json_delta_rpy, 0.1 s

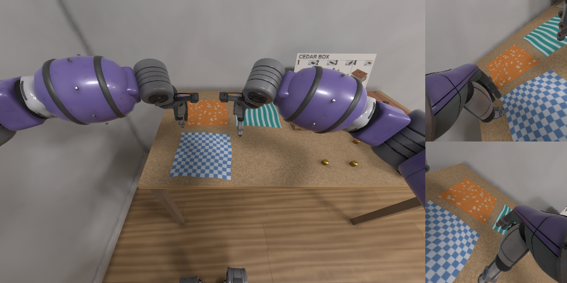R 553 -92 185, 0 0 -100, 100 -1 0, 96, tips 15 -13 123, 21 103 125, 4 106 125, -13 107 122. L 554 107 186, 1 0 -100, -100 1 -1, 18, tips 15 -30 124, 21 -64 125, 4 -64 125, -12 -63 122. Base. Head 0 49. Camera 160 1 523, 66 0 -75, 0 -100 0

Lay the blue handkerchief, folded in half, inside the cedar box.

{"left": {"grip": 0.20}, "base": {"forward": 0.0, "left": 5.6, "turn_left": 0.0}}
